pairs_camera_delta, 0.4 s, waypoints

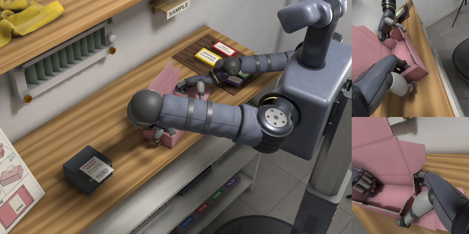R 36 -57 2006, -41 91 -7, -87 -37 32, 96, tips 15 -16 120, 22 113 120, 5 113 122, -12 106 121, -27 104 103. L -54 82 1887, -4 71 70, -48 60 -64, 21, tips 15 -31 123, 20 -67 125, 4 -67 124, -12 -66 121, -28 -68 109. Base. Camera 2268, 5 -71 -70

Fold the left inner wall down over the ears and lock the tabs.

R: position x=+0 y=+0 z=+0 rotation rx=+0.1 ry=-0.2 rz=-0.3 grip=-1 thumb thumb_x=+0 thumb_y=+1 thumb_z=+0 index index_x=+0 index_y=-5 index_z=+2 middle middle_x=+0 middle_y=+0 middle_z=+0 ring ring_x=+0 ring_y=+0 ring_z=+0 little little_x=+0 little_y=+0 little_z=+0 | L: position x=+0 y=-5 z=-4 rotation rx=+0.0 ry=-0.5 rz=-0.5 grip=+11 thumb thumb_x=+0 thumb_y=+7 thumb_z=+1 index index_x=+1 index_y=-3 index_z=+0 middle middle_x=+0 middle_y=-3 middle_z=+0 ring ring_x=-1 ring_y=-3 ring_z=+0 little little_x=+0 little_y=-3 little_z=+0 | base forward=+0 left=+0 turn_left=+0.0
